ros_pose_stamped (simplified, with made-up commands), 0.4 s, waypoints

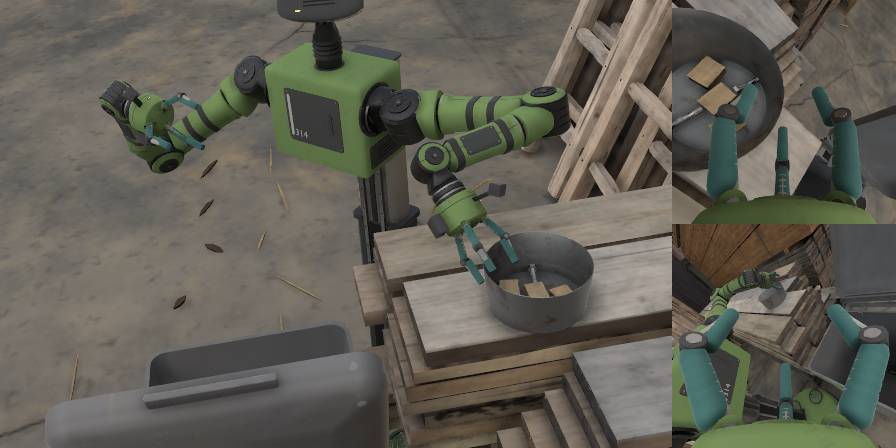R 408 -91 1348, 4 99 -12, 100 -4 -1, 102. L 331 571 1202, 29 75 -59, 73 22 64, 70. Camera 1444 1189 2194, -62 -55 -57, -60 79 -10
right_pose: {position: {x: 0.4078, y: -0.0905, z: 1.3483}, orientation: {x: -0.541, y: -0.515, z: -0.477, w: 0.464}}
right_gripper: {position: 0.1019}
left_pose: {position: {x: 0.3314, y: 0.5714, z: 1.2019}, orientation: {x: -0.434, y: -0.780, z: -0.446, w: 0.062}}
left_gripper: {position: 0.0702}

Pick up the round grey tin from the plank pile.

right_pose: {position: {x: 0.4079, y: -0.0902, z: 1.3483}, orientation: {x: -0.541, y: -0.515, z: -0.477, w: 0.464}}
left_pose: {position: {x: 0.3349, y: 0.5797, z: 1.1399}, orientation: {x: -0.436, y: -0.780, z: -0.446, w: 0.062}}
left_gripper: {position: 0.0664}
